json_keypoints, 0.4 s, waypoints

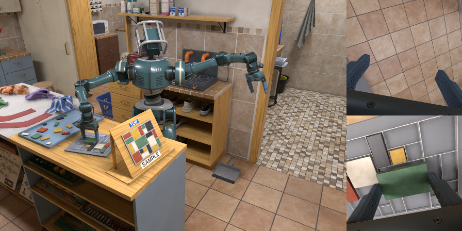R 545 -336 912, 0 0 -100, -23 -97 0, 79. L 417 693 1183, 13 34 -93, 85 45 28, 110. Base. Camera 1945 214 1756, -90 -2 -44, -3 100 0
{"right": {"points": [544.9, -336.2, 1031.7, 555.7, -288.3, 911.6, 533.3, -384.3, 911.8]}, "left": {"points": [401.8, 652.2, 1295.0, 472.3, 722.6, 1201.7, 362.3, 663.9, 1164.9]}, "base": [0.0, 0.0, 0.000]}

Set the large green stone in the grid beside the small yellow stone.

{"right": {"points": [543.9, -335.6, 1024.5, 553.9, -289.9, 904.4, 533.5, -381.5, 904.5]}, "left": {"points": [401.6, 652.3, 1295.0, 472.1, 722.7, 1201.7, 362.1, 664.0, 1164.9]}, "base": [-0.1, 0.0, 0.000]}
